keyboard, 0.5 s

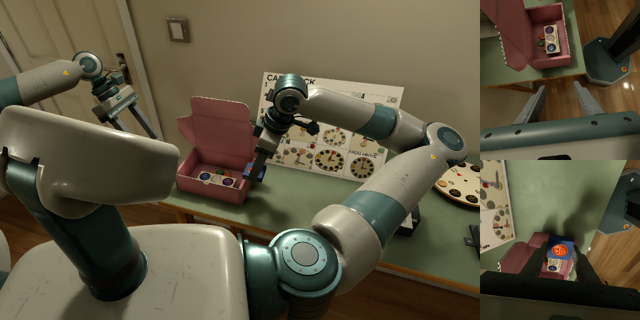R 24 535 580, -29 95 11, -33 1 -94, 55. L -311 506 689, 44 88 -16, -33 -1 -94, 64. Base. Camera 644, -3 65 76, 100 4 0

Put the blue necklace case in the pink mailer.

R> a96 f21 w42 e1 x6 L> a1
